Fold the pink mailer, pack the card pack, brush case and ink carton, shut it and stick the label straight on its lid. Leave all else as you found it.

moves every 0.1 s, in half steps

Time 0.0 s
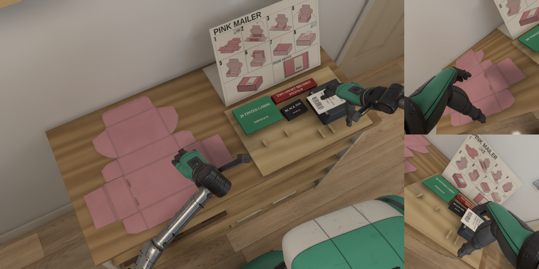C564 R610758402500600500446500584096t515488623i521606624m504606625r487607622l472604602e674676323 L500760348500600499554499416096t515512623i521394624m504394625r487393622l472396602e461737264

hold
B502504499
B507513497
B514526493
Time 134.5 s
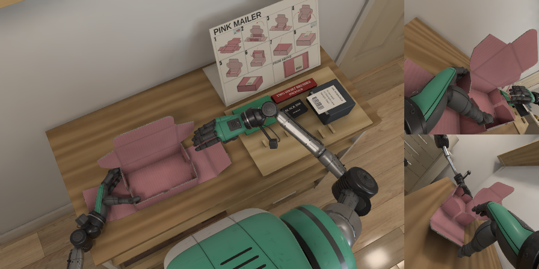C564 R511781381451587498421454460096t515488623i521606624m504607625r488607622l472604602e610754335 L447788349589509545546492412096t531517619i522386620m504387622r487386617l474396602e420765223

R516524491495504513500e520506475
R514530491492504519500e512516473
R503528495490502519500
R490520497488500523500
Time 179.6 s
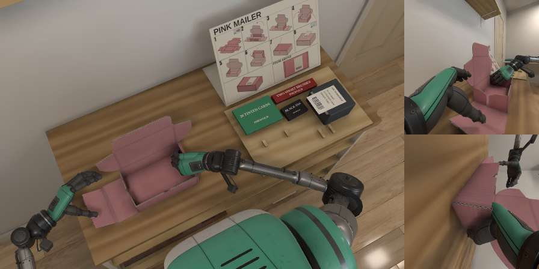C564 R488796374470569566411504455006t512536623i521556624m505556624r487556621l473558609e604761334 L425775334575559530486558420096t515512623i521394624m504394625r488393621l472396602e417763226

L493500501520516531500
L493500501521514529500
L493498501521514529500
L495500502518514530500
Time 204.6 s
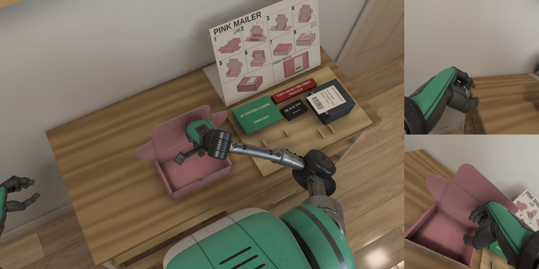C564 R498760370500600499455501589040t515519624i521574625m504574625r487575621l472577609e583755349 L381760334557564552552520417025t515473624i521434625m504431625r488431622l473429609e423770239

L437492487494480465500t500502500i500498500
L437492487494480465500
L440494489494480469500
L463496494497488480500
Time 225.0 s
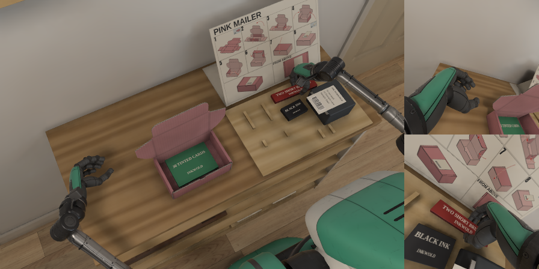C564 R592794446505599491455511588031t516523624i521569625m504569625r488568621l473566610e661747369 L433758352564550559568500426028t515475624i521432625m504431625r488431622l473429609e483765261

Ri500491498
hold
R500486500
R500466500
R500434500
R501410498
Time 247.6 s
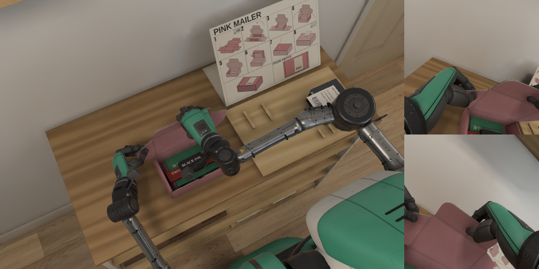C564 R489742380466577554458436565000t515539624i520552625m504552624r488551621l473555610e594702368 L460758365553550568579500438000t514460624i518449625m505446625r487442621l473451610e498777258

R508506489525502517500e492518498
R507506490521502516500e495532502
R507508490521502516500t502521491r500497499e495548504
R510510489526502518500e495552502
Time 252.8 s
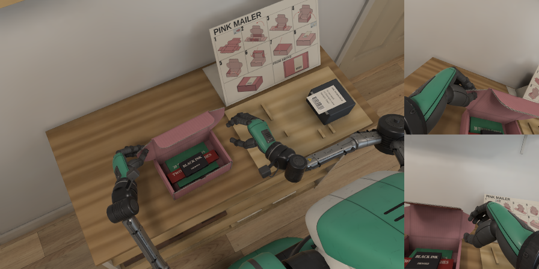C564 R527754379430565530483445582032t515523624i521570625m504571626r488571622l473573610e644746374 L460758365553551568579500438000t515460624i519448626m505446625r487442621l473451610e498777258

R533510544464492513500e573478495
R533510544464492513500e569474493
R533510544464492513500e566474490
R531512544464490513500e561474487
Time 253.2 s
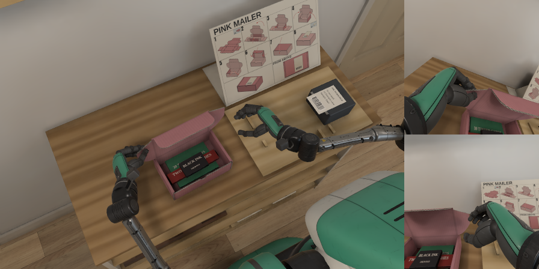C564 R533756387423564508482466592032t515523624i521570625m504571626r488571622l473573610e659741372 L460758365553551568579500438000t515460624i519448626m505446625r487442621l473451610e498777258

R522512548464490513500
R505510555465492511500
R482506565464492513500
R457504573464490513500
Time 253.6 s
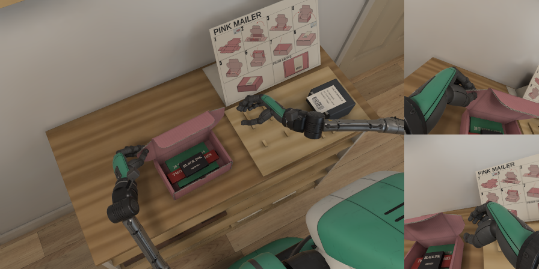C564 R534758398418556488478489597032t515523624i521570625m504571626r488571622l473573610e664738372 L460758364553551568579500438000t515460624i519448626m505446625r487442621l473451610e498777258

R457502561472492510500
R474500532
R495500506497500501500 Li501514494m500509495r500501500
hold
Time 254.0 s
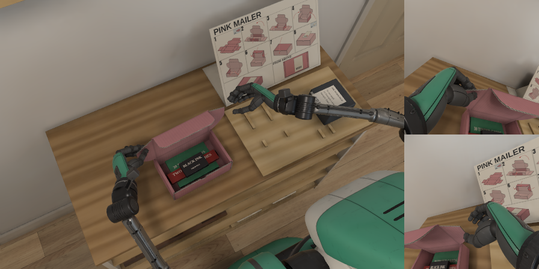C564 R529758405416550478475500597032t515523624i521570625m504571626r488571622l473573610e658736374 L460758365553551568579500438000t515460624i520448626m505446625r487442621l473451610e498777258

R501500498
Li497510496m500508496
R495500497500502500500t500503500i500498500m500497500r500497500l500498500
R467500485500506500500t500504499i500499500m500498499l500497500e468510506 Lt504479491i497509496
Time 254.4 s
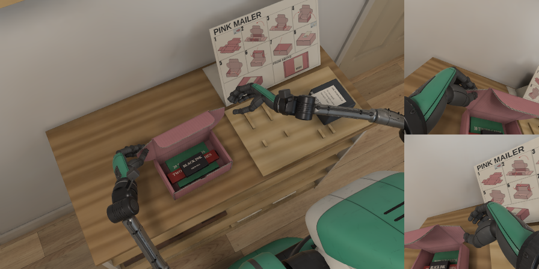C564 R528758405416550479475500597031t515524624i521569625m504570626r488571622l473573610e658737374 L460758365553551568579500438000t516460624i522448626m505446625r487442621l473451610e498777258

R438500472498512499500t501510498i500496499m500497499r500494500l500494500e439524509 Lt504480491i499512495
R434500467500514500500t500504500i500497500m500496500r500496500l500497500
R451500472500516500500i500497501l500497499
R476498485t499497501i500502501m500501500 Lt504481492i498510496m500508496
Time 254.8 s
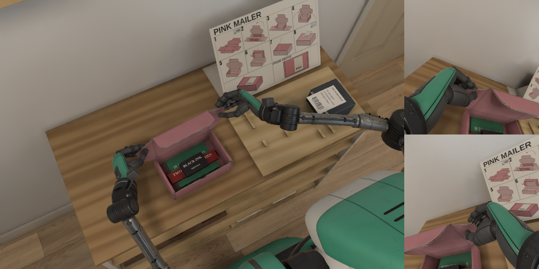C564 R517759400415550486484500599021t515530624i521566625m504566625r488565622l473568609e647742375 L460758365553551568579500438000t516460624i523448626m505446625r487442621l473451610e498777258

R492498494t500507498i500497499m500498499l500499500
Rt500500501i500498500m500499500
Rt500504499i500495499m500498500r500495500l500495500 Lm500507496
Rt500498501i500500501r500498500l500498500
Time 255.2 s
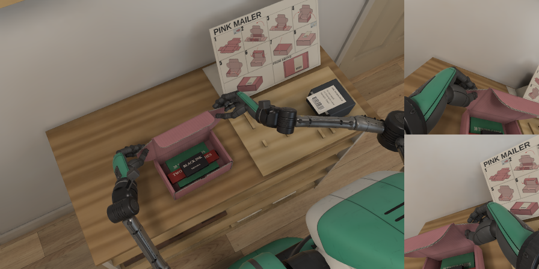C564 R516758399414550487486500599018t515532624i521564625m504565625r488564622l473566609e645743375 L460758365553551568579500438000t516460624i522448626m504446625r487442621l473451610e498777258

Rt500504500i500496500m500496500r500495500l500495500
Rt500502500i500496500m500496500r500495500l500495500
Rt500504500i500494500m500496500
Rt500503500i500495500m500496500r500499500l500495500
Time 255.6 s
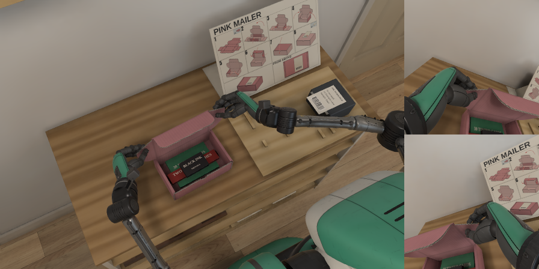C564 R516759399414550487486500599010t515535624i521559625m504561625r488559622l473560609e645743375 L460758365553551568579500438000t516460624i522448626m504446625r487442621l473451610e498777258

Rt500503500i500495500m500496500l500495500
R501498498t500503500i500494500m500495500l500495500
Rt500504500i500495500m500495500l500496500
Ri500496500m500495500 Li498511496
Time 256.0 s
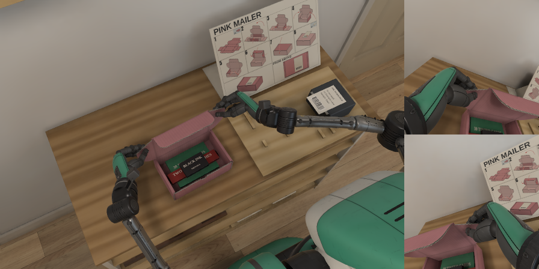C564 R516758399414550487486500599002t515538624i521553626m504556625r488560622l473554609e645743375 L460758365553551568579500438000t516460624i522448626m504446625r487442621l473451610e498777258

Rt500504499i499497499m500499500r500498499l500497500
Rt501512496i499493497m500498498
Rt502520492i499489495m500496497r500497499
Rt503520491i499489495m500495497 Lt504482493i498512495m501507497
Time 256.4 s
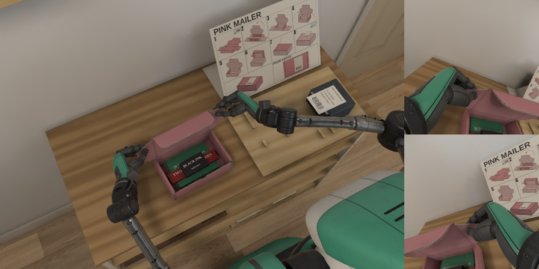C564 R516758399414550487485500599000t515539624i521552626m504555625r488559622l473551609e645743375 L460758365553551568579500438000t515460624i522448626m504446625r487442621l473451610e498777258

R501500498500504500500t503520491i499488495m500494497l500498500 L503500499500496500500
R503502495500516500500 L507502495500482500500
R504504488500530500500r500497499 L512504490500468500500
R505504487500538500500t502520492e466528491 L511502492500462500500
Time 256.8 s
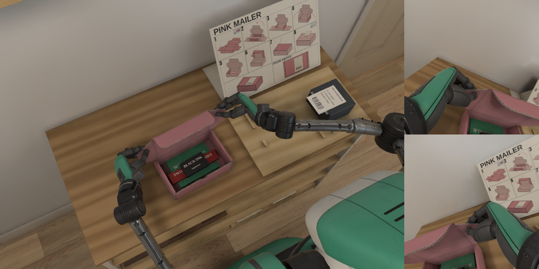C564 R516759399414550496495500600000t515540624i522551625m504555625r487558622l472551610e643746374 L461758364545550574585500448000t515460624i520448626m504446625r487442621l473451610e502779256

R502504488498540499500e457526491 L509504496500460500500
R502504488497542501500e451524490 L509504496500460500500
R504504484497542501500 L514504491500460500500
R506504480500542500500 L517504489498458499500e552518505
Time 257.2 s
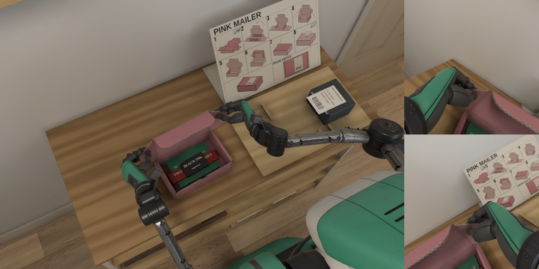C564 R517758396416550520523500597000t515539624i522551625m504555625r487559622l472550609e634750372 L462758363523550583596501472000t515460624i520448626m504445626r487441621l473451610e513784257

R504506480500542500500 L518504487498458499500e540514496
R501506476498540499500 L522506489498462499500e531510493
R501506471498536499500 L524506488500464500500e526508493
R499506468498532499500 L529506488501470498500e519504490
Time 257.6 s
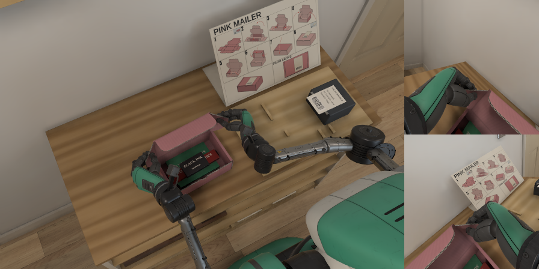C564 R518759392423550541547500588000t515539624i522551625m504555625r487559622l472550609e622754369 L465758360500550586600501499000t515460624i520448626m504445626r487440622l473451610e520786256

R494508465498526499500 L532506490501476498500e509502487
R487508464498518499500 L536506496498484499500e498498487
R482508466498512499500 L538506502498488499500i500512495m500508496r501503499e492496489
R476508469500508500500 L538506509500492500500e500498496
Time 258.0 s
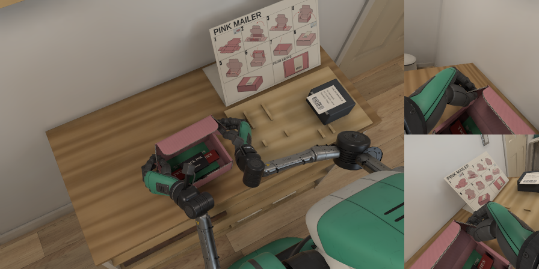C564 R517759386430549552560500580000t516541624i522553626m504555625r487556621l472550609e613756365 L471759358489550586599501513000t516459624i521447626m504446625r488443621l473451610e520786253

R474508473502504501500t501518493i497485494 L536508510504496500500e514504498
R484514471503500504500e482520479 L533512502506500501500t501482493i499513495m500504498e522506484
R496522469503498506500m501497499e501536473 L528518490509502500500e526502464
R507530465505496507500e515546467 L526526480511504501500t498483492i498515494
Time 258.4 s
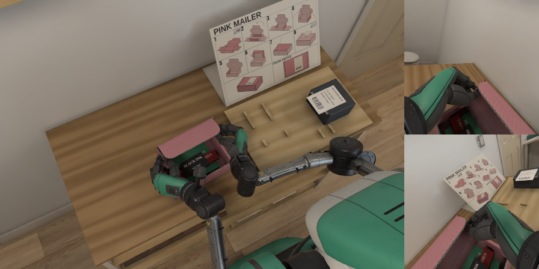C564 R515761382431546556563500578000t517541624i520557627m504554625r487556621l473550609e609759361 L476761357484546587599501517000t519459624i523443627m503448625r488444620l473451610e524787250

R511538465508496511500e525548466 L524532476513504500500
R516546465509496514500t499517493i500482493e533550463 L523542474515504501500
R516548470509496514500e536548462 L519546476515504501500e528482425
R510536481e525532475 L514534487509506500500
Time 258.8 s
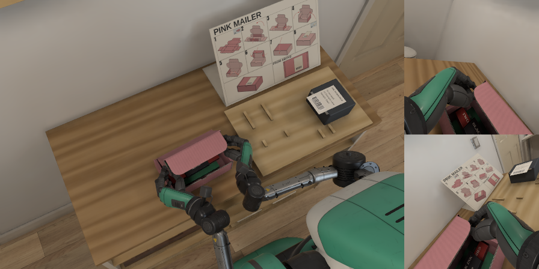C564 R519767376427535558562500578000t517541624i520557627m505555625r487556621l473550609e615768354 L479767350484536592599501517000t517460624i523444627m503447625r488444620l473451610e532784236

R500520491 L507518499
hold
L503504506498502499500
Rt499517493
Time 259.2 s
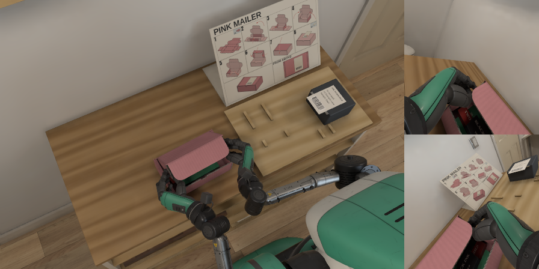C564 R520768375426534559562500578000t516541624i520556627m505555625r487556621l473550609e616770353 L480768350484534593599501516000t516460624i523444627m503447625r488444620l473451610e532784233

hold
R496504498498498499500t499508497i500491497m500497499 L503504506t500483493i497516494m501504498
R498502499500500500500t501500500i500499500m500499500e500508491 L500504504
R498500499t500499500i500501500m500501500r500501500l500501500e499510488 L497504501
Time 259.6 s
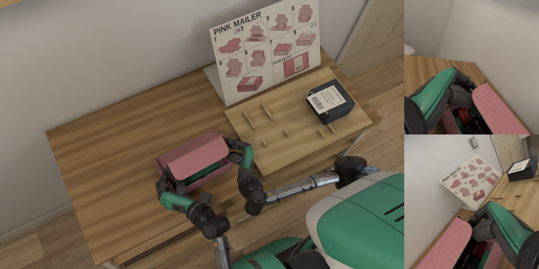C564 R520768375427533559563500578002t516540624i520557627m505555626r487556621l473550609e616770352 L479768350484534593599500516000t516460624i522445627m504447625r488444620l473451610e532784233

R498500499t500499500i500501500m500502500r500502500l500502500 L494504499i498518493
R504500493t500501500i500499500m500500499r500501500l500501500 L496504500
R513498484t500499500i500500499m500500499r500501500l500501500e511516479
R525498475t500494500i499507499m500506500r500507500l500506500e520528466
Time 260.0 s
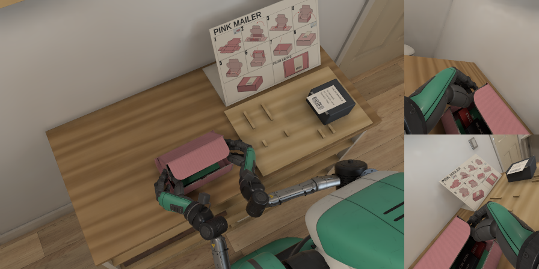C564 R521768373426534559562500578004t516539624i520560627m504557625r487557621l473551609e617772350 L478768349485534593599500516000t517461624i525447626m504448625r488444620l473451610e531783232

R536498469t499487500i500512497m500511499r500513501l499517500e529532461
R552498482t499483500i501517497m500518499r500512501l500522500e546530468
R571494508i501509499m500511500r500511501e568528470
R562486528501496494500t500498500i501497501m500499501r500501500l501504499e568520477
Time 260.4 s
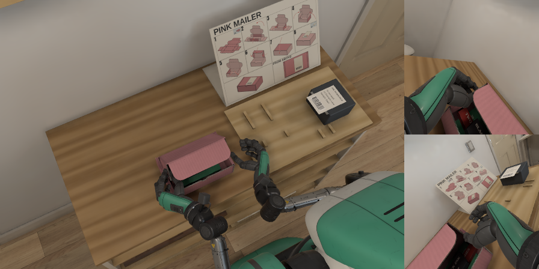C564 R533767371426534558562500578036t515523624i520575625m504574625r487572622l472573609e627779343 L478768349485534593599500516000t517461624i525447626m504448625r488444620l473451610e531783232

R534476534500486482500t500497500i501498501m500500501r500504500l500503500e544508489
R507468533501480473500t500492500i501505500m500506500r500508500l500508500e520496508
R498466530502476470500t500489500i500510500m500511500r500511500
R495466527502476470500i500508500r500507500l500508500
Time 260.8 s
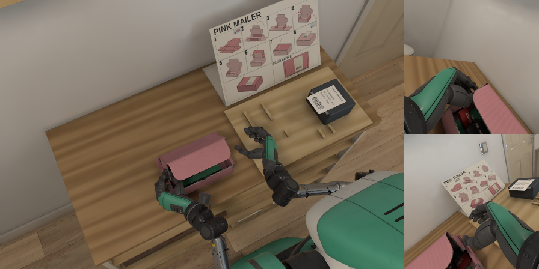C564 R535762377426547548549489586048t515515624i521579626m504579625r487580622l472580609e633779344 L478768349485534593599500516000t517461624i525447626m504448624r488444620l473451610e531783232

R493466526502476470500t500496500
R488468519502476470500
R484470514502474470500 Lt500481493i494516493m500503499
R480474508502474470500
